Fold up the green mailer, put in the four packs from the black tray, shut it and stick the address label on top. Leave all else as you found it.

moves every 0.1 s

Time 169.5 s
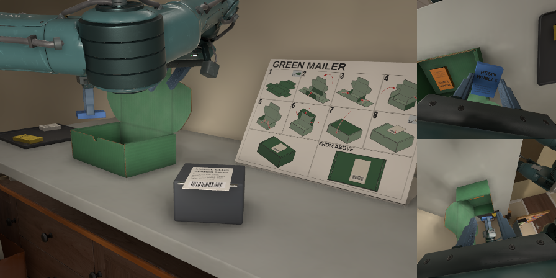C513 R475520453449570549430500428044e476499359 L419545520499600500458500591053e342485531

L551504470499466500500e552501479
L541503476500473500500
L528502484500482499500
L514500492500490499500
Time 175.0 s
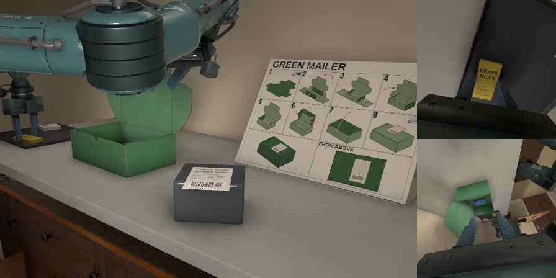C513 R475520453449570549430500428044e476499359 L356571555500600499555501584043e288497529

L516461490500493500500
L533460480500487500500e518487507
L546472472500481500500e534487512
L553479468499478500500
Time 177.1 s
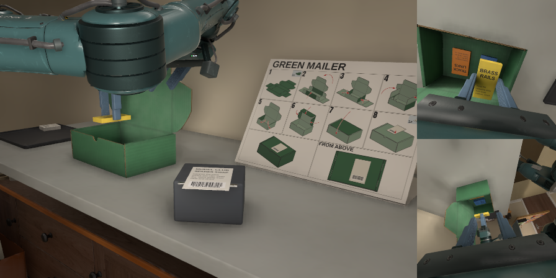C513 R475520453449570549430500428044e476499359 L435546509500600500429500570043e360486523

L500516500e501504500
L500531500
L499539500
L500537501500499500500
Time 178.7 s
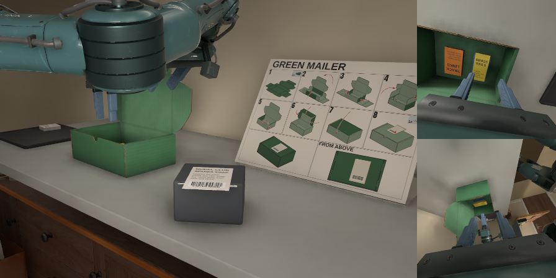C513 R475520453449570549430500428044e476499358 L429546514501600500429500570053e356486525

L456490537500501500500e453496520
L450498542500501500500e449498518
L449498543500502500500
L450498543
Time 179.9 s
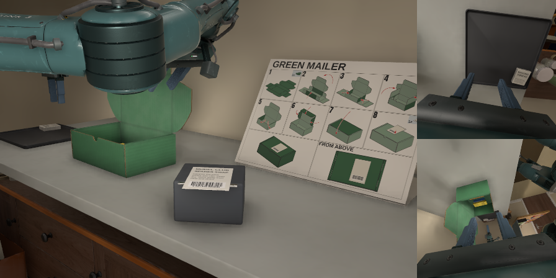C513 R475520453449570549430500428044e476499359 L374545576501600499435501576053e311488535

L463505554501502500500e503505501
L465515551501502501500e510509501
L468524546e516513501
L477525534501501501500e518514501
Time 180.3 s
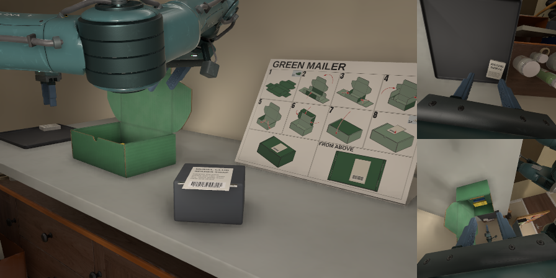C513 R475520453449570549430500428044e476499358 L360551596500600499436501577053e315491535

L485520523e517512501
L493512512501501500500e511506500
L498506505
hold
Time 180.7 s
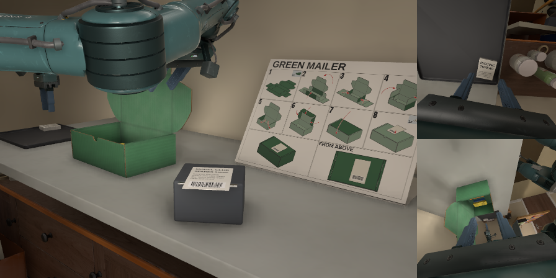C513 R475520453449570549430500428044e476499359 L357556601500600500437500578053e319495536

hold
L500500500
hold
L500503500
L500518498
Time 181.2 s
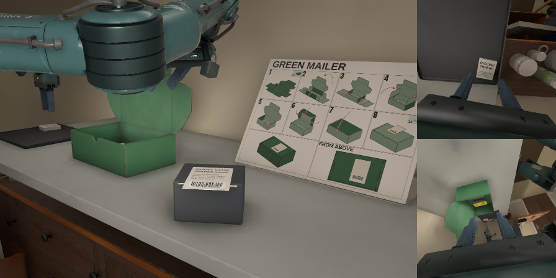C513 R475520453449570549430500428044e476499359 L357556601500600500437500578053e320495536

L500534497500499500500
L500539498
L500532499500500500482
L500518500500500500500
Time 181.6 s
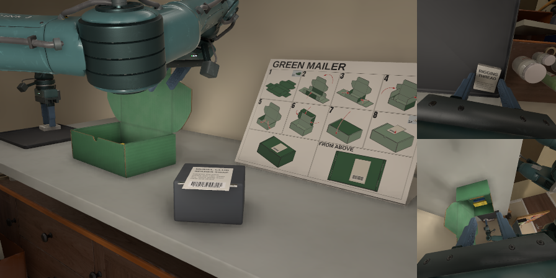C513 R475520453449570549430500428044e476499359 L357570600500600500437500577050e320501535

L500507500
hold
hold
hold
L506485492
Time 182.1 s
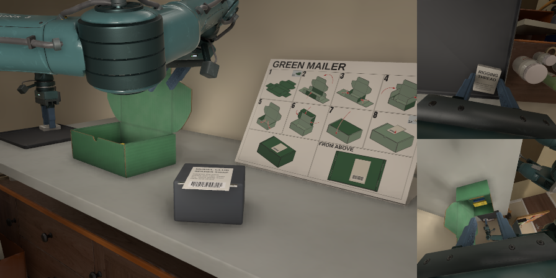C513 R475520453449570549430500428044e476499359 L357570600500600500437500577048e321502535

L514467481
L525463465500499500500e474476500
L534473451e481481498
L539481445499499500500e488486498
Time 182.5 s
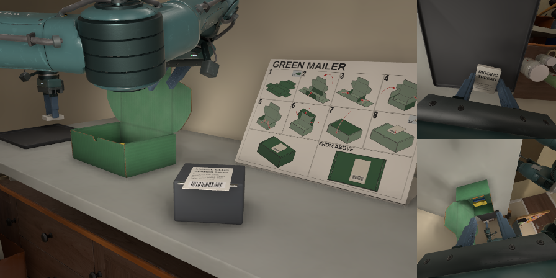C513 R475520453449570549430500428044e476499358 L367558586500600501436499577048e312494535

L540484444499498500500e497490499
L540483444e505490500
L540483444498499500500e513492501
L540482444498499500500e518492501
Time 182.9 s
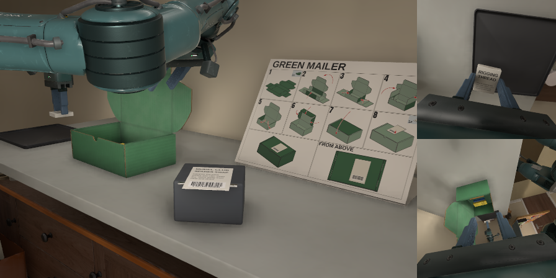C513 R475520453449570549430500428044e476499359 L383551563500600501434499575048e313490535

L540483444499498500500e522489500
L542486445
L544489447499499500500
L547494449499499500500
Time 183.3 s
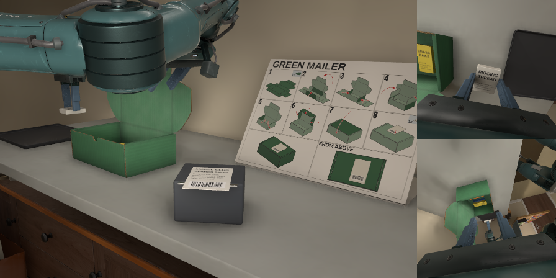C513 R475520453449570549430500428044e476499359 L400545540500600500433500574048e325486535

L549499452499498500500e550495492
L552502453e552497488
L552502454e553500484
L552502453500499499500e554501479
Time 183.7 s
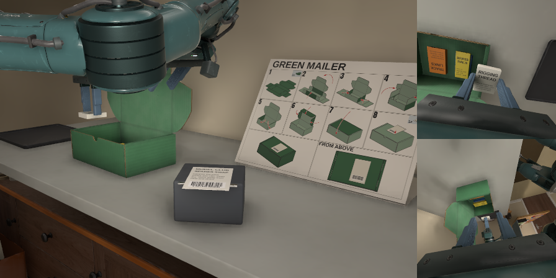C513 R475520453449570549430500428044e476499359 L421545519500600500431500573048e347485530

L552502454500498499500e553501474
L552502454500498500500e553504468
L550502456e552504463
L540502465500499499500e539503468
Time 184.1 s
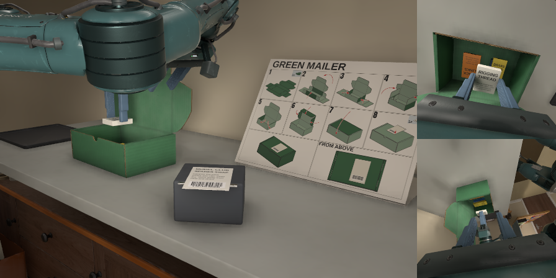C513 R475520453449570549430500428044e476499359 L443546500499600500429499571048e370486516

L527501476500499499500
L514500488
L506500496
L502500500
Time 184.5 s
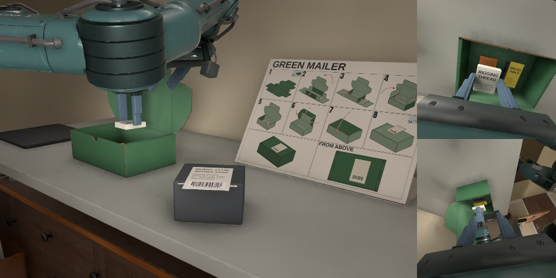C513 R475520453449570549430500428044e476499359 L450547493500600500429500570048e377487509

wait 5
L500500501
hold
hold
hold
L500515500
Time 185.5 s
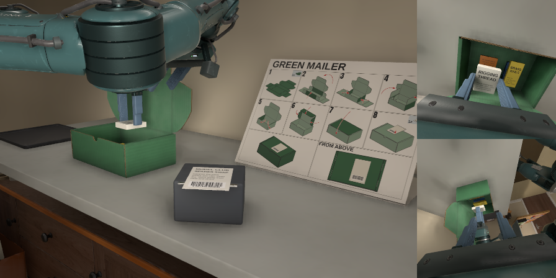C513 R475520453449570549430500428044e476499359 L451547493500600500429500570048e377487509

L500530500
L500538500
L500536500
L500532500e502515498
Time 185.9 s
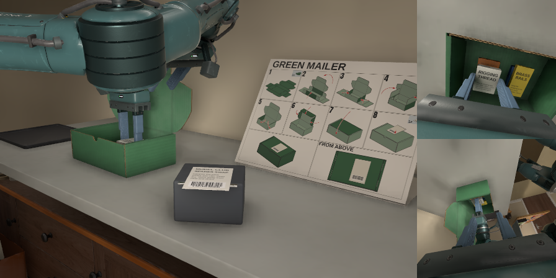C513 R475520453449570549430500428044e476499359 L450560493500600500429500570048e377495509

L500526500500500500514e503511497
L500516500500500500510
hold
L500500500
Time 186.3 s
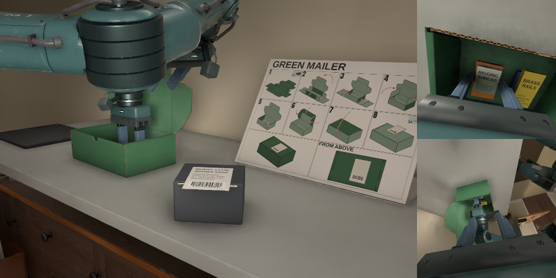C513 R475520453449570549430500428044e476499358 L451568493500600500429500570058e378498508

hold
hold
R511500502500499500500 L500473500
R521499504500497500500 L499446499
R516499504 L496433496e493465505
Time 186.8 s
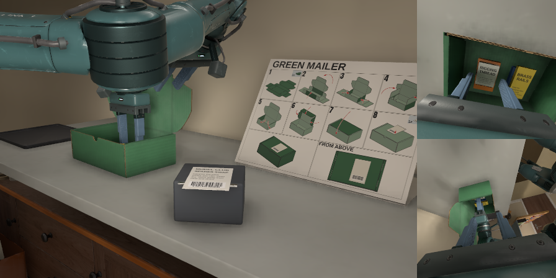C513 R480520454448570548432500427044e477499362 L450557493500600500429500570058e377493509

L491439493500501499500e490465506
L481451499500508496500e477470517
L472465508500515491497
L466477521500523487500
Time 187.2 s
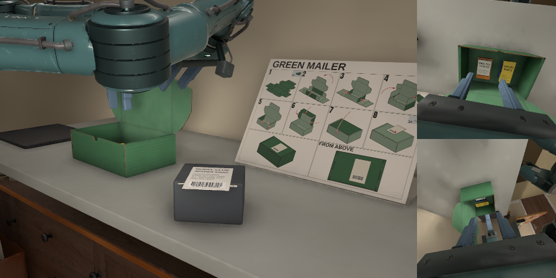C513 R481520454448570548432500426044e477499363 L443536493507600500437504578055e367480517

L463484530500528483500
L462488534501530482500
L462489535501530482495
L463489535501530482500e431515519
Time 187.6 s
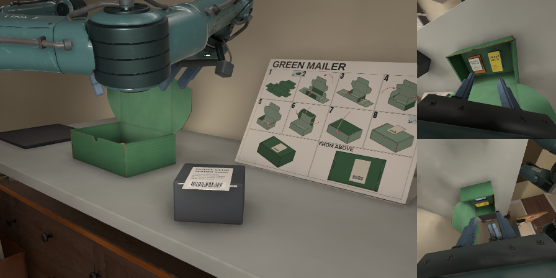C513 R481520454448570548432500426044e477499363 L428530506530595492477515596050e339484532

R501500500 L463489534501530482500
L463488534501530482500
L462488534501531482496
L462489535502531482500
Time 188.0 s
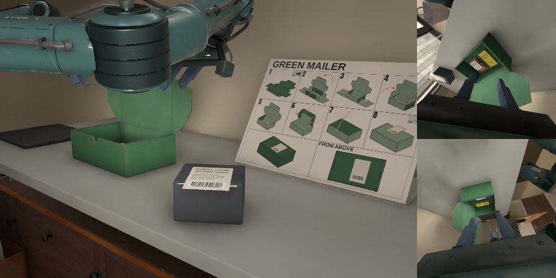C513 R481520454448570548432500426044e477499363 L412525521547585475525515596046e312492535

L463489535502530482500
L463489534502530483500e474508495
L465490531501529483500
L478493519501519489500
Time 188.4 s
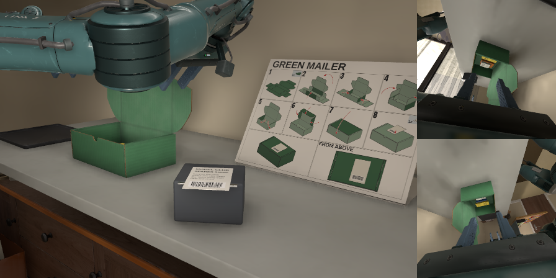C513 R481519454448570548432500426044e477499363 L397520535551572453565503576046e300497533

L492498507501507496497
L501500500501501500497
hold
L500501500500500500500
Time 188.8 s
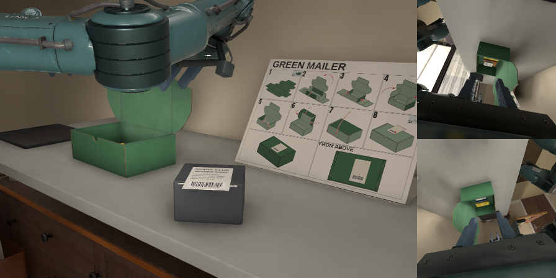C513 R481520454448570548432500426044e477499363 L395519536551571451570500571043e300497533

L500500500
hold
hold
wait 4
R501499500
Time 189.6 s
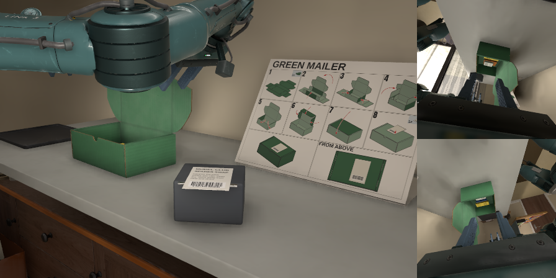C513 R481520454448570548432500426044e477499363 L395519536551570450570500571043e300497533

hold
hold
hold
R515500523 L521500517
R530500546 L542501534
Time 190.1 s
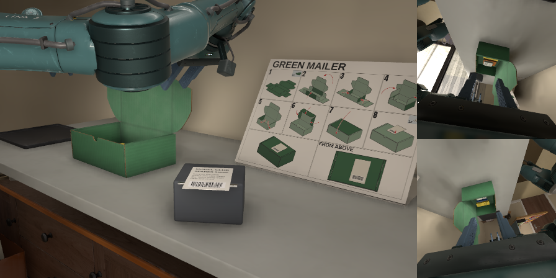C513 R483519457448570548432500427044e478499367 L397519539551570451570499571043e303497534

R533503554 L551504538
R529504548e496489565 L546504533e562492501
R517505537 L536505520
R503511526 L525511505
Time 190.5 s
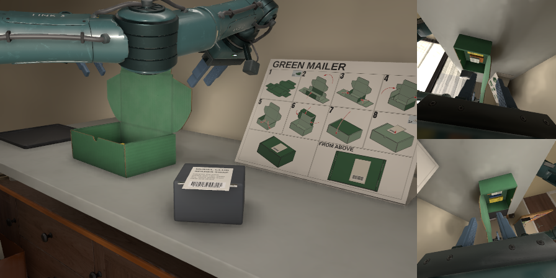C513 R495520477447570548433499426044e477496394 L416520552550570450570500571043e329495535

R495514515 L515514496
R495509507 L507508495
L503502497500500500500
hold
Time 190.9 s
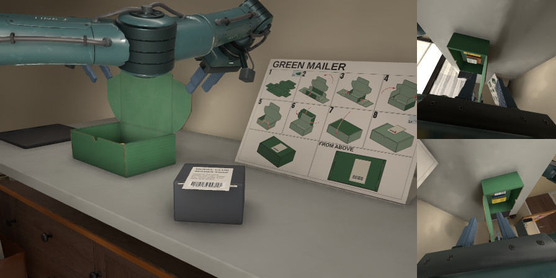C513 R494524481448571548432500426044e476498397 L420524550550571450570500571043e332497534

hold
hold
hold
hold
R491512507501501499500 L506511492501499499500
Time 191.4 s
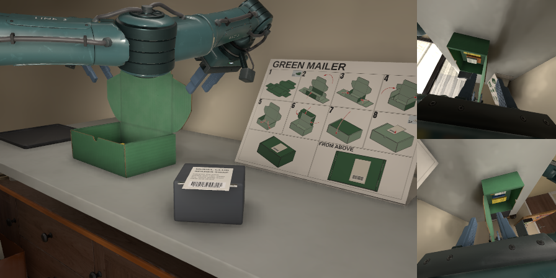C513 R494524481448571548432500427044e476498397 L421525550551571450570500571043e332497534

R484523513502501498492 L513522484502499498493
R483524515 L515525483
R487517512501500499460 L512518488501500499460
R492510507 L507510493
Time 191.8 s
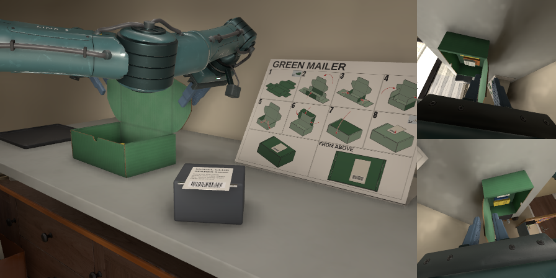C513 R487533487450571550432503427023e476503396 L426534544552570452570497571023e331502534

hold
hold
hold
L500500501
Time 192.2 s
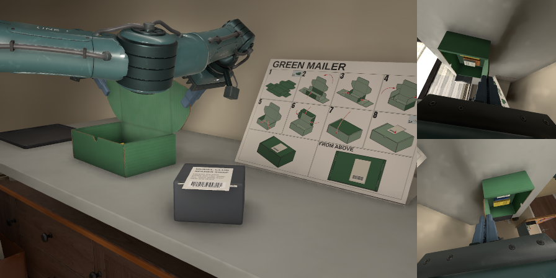C513 R487534487450571550432503427002e476504396 L427534543552570452570497571002e331503534

hold
hold
R497500496500513501500 L496500497500487500500
R493500492500525501500e508502451 L492500493499475500500e453497503
R489501489500531501500e506498446 L490500488499469500500
